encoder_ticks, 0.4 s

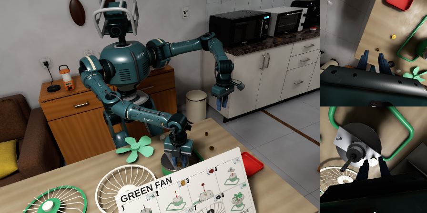R joints 81 5 -83 35 80 -86 -96, 627 -104 95, 0 0 -100, 81 59 0, 28. L joints 108 37 -113 78 -73 82 37, 548 238 196, 0 0 -100, 1 -100 0, 29. Torso joints 415. Base. Camera 1121 -482 759, -72 45 -52, 57 81 -9
2972,2104,1105,2445,2957,1065,953,28,3276,2467,761,2932,1214,2978,2472,29,415,0,0,2048

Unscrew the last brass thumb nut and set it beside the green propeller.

2973,2106,1104,2449,2957,1065,1531,28,3276,2467,761,2932,1214,2979,2472,29,415,0,0,2048
